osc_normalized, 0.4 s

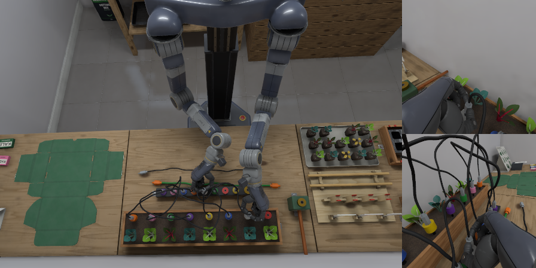R 574 -101 74, 69 14 -71, 24 -97 4, 3, tips 18 34 106, 18 59 108, 6 45 63, -10 43 55, -22 42 51. L 682 69 137, 54 -44 -72, -63 -78 0, 3, tips 18 -34 106, 19 -59 108, 6 -45 62, -10 -43 56, -22 -42 51. Base. Camera 734 -61 1143, -37 -4 -93, 2 100 -5

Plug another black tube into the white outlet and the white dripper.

[-0.002, 0.001, -0.060, -0.030, 0.010, -0.001, 1.00, 0.005, 0.018, -0.005, 0.007, -0.018, -0.008, 0.000, 0.000, 0.000, 0.000, 0.000, 0.000, 0.000, 0.000, 0.000, 0.004, 0.005, -0.061, 0.000, 0.007, 0.000, 1.00, 0.000, 0.000, 0.000, 0.000, 0.000, 0.000, 0.000, 0.000, 0.000, 0.000, 0.000, 0.000, 0.000, 0.000, 0.000, 0.000, 0.000, 0.000]
